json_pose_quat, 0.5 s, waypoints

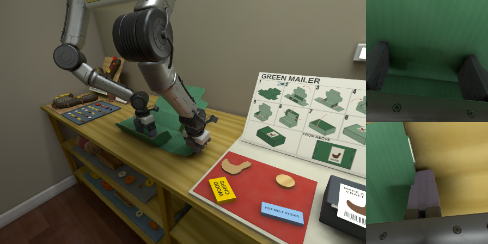R -8 -265 22, 28 5 -96, -12 -99 -9, 0. L -12 32 15, 0 0 -100, -11 -99 0, 90. Base. Camera -560 -604 478, 72 53 -45, 56 -82 -7
{"right": {"position": [-0.008, -0.265, 0.022], "rotation": [0.034, -0.988, 0.068, -0.138], "gripper": 0.000}, "left": {"position": [-0.012, 0.032, 0.015], "rotation": [0.000, -0.998, 0.057, 0.000], "gripper": 0.090}, "base": [0.000, 0.000, 0.000]}

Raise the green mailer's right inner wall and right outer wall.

{"right": {"position": [-0.005, -0.257, 0.040], "rotation": [0.219, -0.971, 0.077, -0.053]}, "left": {"position": [-0.012, 0.032, 0.009], "rotation": [0.000, -0.998, 0.059, 0.000]}}
